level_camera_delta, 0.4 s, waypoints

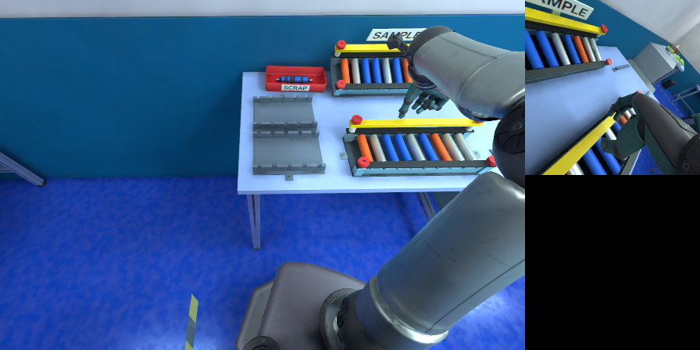R 414 454 498, 0 100 0, 90 0 44, 42, tips 15 18 124, 24 75 125, 6 75 125, -10 40 66, -22 39 59. Base. Camera 573, 0 85 53, 100 0 0

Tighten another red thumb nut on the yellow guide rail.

R373504498501445500501t500500500i500500500m500500500r500500500l501500500 B500500500
